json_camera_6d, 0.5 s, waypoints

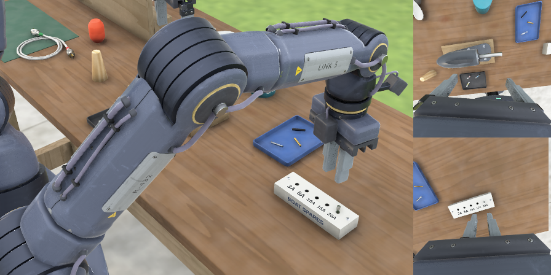R 212 52 954, 1 80 60, 46 53 -71, 22. L -64 -211 1145, 1 80 60, 46 53 -71, 110. Camera 744, -2 -80 -60
{"right": {"position": [0.212, 0.052, 0.954], "rotation": [0.890, -0.279, 0.361, 0.456, 0.532, -0.713], "gripper": 0.022}, "left": {"position": [-0.064, -0.211, 1.145], "rotation": [0.889, -0.286, 0.356, 0.457, 0.532, -0.713], "gripper": 0.110}}

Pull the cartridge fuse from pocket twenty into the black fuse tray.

{"right": {"position": [0.226, 0.080, 0.978], "rotation": [0.890, -0.285, 0.357, 0.457, 0.532, -0.713], "gripper": 0.022}, "left": {"position": [-0.064, -0.211, 1.145], "rotation": [0.889, -0.286, 0.357, 0.457, 0.532, -0.713], "gripper": 0.110}}
